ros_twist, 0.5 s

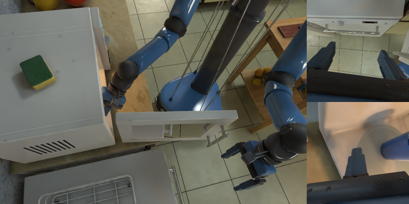R 734 -284 38, 71 -13 -69, 41 -73 55, 0. L 668 221 132, 42 -16 -89, -75 -62 -24, 94. Camera 874 -10 755, -39 -17 -90, -53 85 7

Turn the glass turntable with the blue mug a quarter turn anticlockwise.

right_twist: {linear: {x: 0.044, y: -0.041, z: 0.000}, angular: {x: -0.26, y: -0.01, z: 0.10}}
right_gripper: {position: 0.000}
left_twist: {linear: {x: -0.001, y: 0.000, z: 0.001}, angular: {x: 0.00, y: 0.00, z: 0.00}}
left_gripper: {position: 0.094}
